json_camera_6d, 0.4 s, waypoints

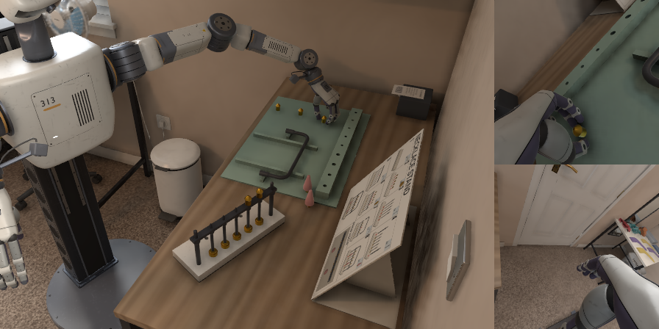R -432 174 838, 0 78 62, 39 57 -72, 96, tips 15 -12 123, 21 106 124, 4 106 125, -13 107 122, -28 104 102. L 281 -168 1612, 1 78 62, -79 -38 48, 26, tips 15 -26 124, 23 -67 125, 6 -67 125, -10 -41 66, -21 -39 60. Base. Camera 897, -1 -78 -62
{"right": {"position": [-0.432, 0.174, 0.838], "rotation": [0.922, -0.241, 0.303, 0.387, 0.572, -0.723], "gripper": 0.096, "thumb": [0.015, -0.012, 0.123], "index": [0.021, 0.106, 0.124], "middle": [0.004, 0.106, 0.125], "ring": [-0.013, 0.107, 0.122], "little": [-0.028, 0.104, 0.102]}, "left": {"position": [0.281, -0.168, 1.612], "rotation": [-0.610, 0.498, -0.616, -0.792, -0.376, 0.480], "gripper": 0.026, "thumb": [0.015, -0.026, 0.124], "index": [0.023, -0.067, 0.125], "middle": [0.006, -0.067, 0.125], "ring": [-0.010, -0.041, 0.066], "little": [-0.021, -0.039, 0.060]}, "base": [0.000, 0.000, 0.000]}

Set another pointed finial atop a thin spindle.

{"right": {"position": [-0.432, 0.174, 0.837], "rotation": [0.922, -0.241, 0.303, 0.387, 0.572, -0.723], "gripper": 0.096, "thumb": [0.015, -0.012, 0.123], "index": [0.021, 0.106, 0.124], "middle": [0.004, 0.106, 0.125], "ring": [-0.013, 0.107, 0.122], "little": [-0.028, 0.104, 0.102]}, "left": {"position": [0.281, -0.169, 1.611], "rotation": [-0.610, 0.499, -0.616, -0.792, -0.376, 0.480], "gripper": 0.013, "thumb": [0.015, -0.034, 0.125], "index": [0.023, -0.061, 0.125], "middle": [0.006, -0.060, 0.125], "ring": [-0.010, -0.041, 0.066], "little": [-0.021, -0.039, 0.060]}, "base": [0.000, 0.000, 0.000]}
